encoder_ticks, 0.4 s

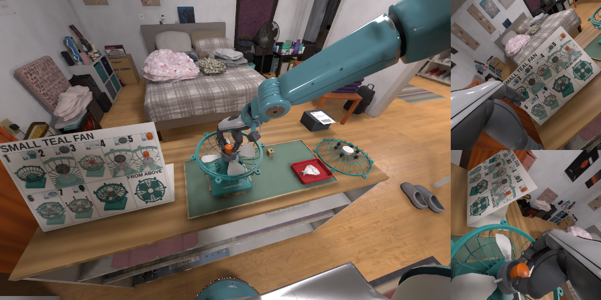R joints 141 29 -147 113 87 -17 41, 508 -123 191, 0 -1 -100, 75 66 -1, 20, tips 15 29 124, 24 64 126, 6 64 125. L joints -6 64 69 138 89 -111 24, 300 427 317, 0 0 -100, -100 0 0, 96, tips 15 12 123, 21 -106 124, 4 -106 125. Torso joints 273. Base. Head -14 46. Camera 160 -20 549, 68 -17 -72, -25 -97 0
3648,2375,381,3336,3043,1858,2513,20,15,29,124,24,64,126,6,64,125,1985,2772,2829,3615,3063,782,2325,96,15,12,123,21,-106,124,4,-106,125,273,0,0,2048,1885,2569

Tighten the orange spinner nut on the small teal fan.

3540,2410,573,3402,2754,1469,3065,5,17,46,119,22,54,123,6,56,122,1985,2772,2828,3614,3063,782,2325,96,15,12,123,21,-106,124,4,-106,125,273,0,0,2048,1885,2569
